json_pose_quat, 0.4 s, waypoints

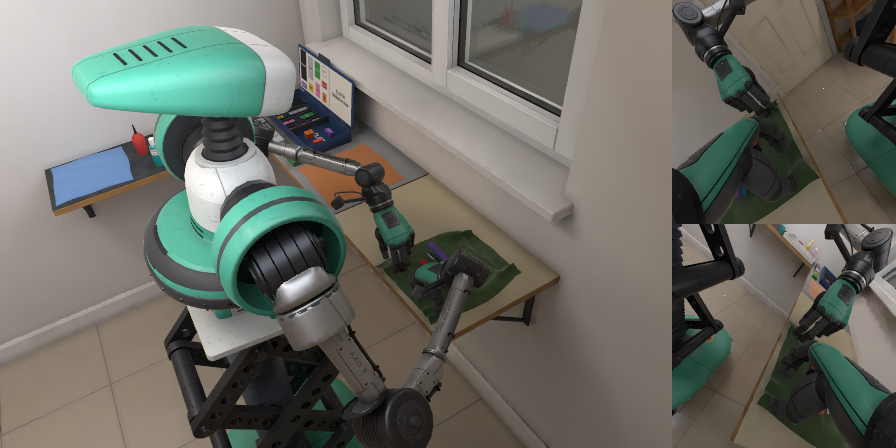R 359 -120 32, 1 1 -100, 0 100 1, 39, tips 15 20 124, 24 74 125, 6 73 125, -10 40 66, -21 39 60. L 360 38 32, 0 -1 -100, -1 100 -1, 40, tips 15 -19 124, 24 -75 125, 6 -74 125, -10 -40 66, -21 -39 60. Base. Camera -101 -771 956, 29 71 -65, 88 -45 -10
{"right": {"position": [0.359, -0.120, 0.032], "rotation": [0.004, 0.000, 1.000, 0.003], "gripper": 0.039, "thumb": [0.015, 0.020, 0.124], "index": [0.024, 0.074, 0.125], "middle": [0.006, 0.073, 0.125], "ring": [-0.010, 0.040, 0.066], "little": [-0.021, 0.039, 0.060]}, "left": {"position": [0.360, 0.038, 0.032], "rotation": [0.001, -0.006, 1.000, -0.003], "gripper": 0.040, "thumb": [0.015, -0.019, 0.124], "index": [0.024, -0.075, 0.125], "middle": [0.006, -0.074, 0.125], "ring": [-0.010, -0.040, 0.066], "little": [-0.021, -0.039, 0.060]}, "base": [0.000, 0.000, 0.000]}

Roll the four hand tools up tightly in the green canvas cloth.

{"right": {"position": [0.359, -0.120, 0.016], "rotation": [0.003, -0.009, 1.000, 0.003], "gripper": 0.038, "index": [0.024, 0.073, 0.125]}, "left": {"position": [0.360, 0.041, 0.016], "rotation": [0.006, -0.018, 1.000, -0.006], "gripper": 0.034, "thumb": [0.015, -0.021, 0.124], "index": [0.024, -0.073, 0.126], "middle": [0.006, -0.073, 0.125], "ring": [-0.010, -0.040, 0.067], "little": [-0.021, -0.039, 0.059]}}
